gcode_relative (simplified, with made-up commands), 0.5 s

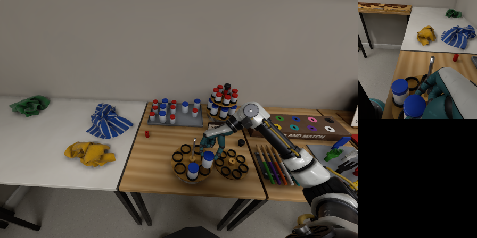R 367 -267 144, -43 33 -84, 62 78 0, 22, tips 15 21 124, 16 72 126, 7 45 63, -10 43 56, -22 41 51. Base. Head -20 39. Camera 98 -34 642, 69 -26 -68, -34 -94 2

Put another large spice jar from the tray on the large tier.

G91 G1 X-4.1 Y7.2 Z-5.9 A-0.2 B-0.2 C3.2 S7.1
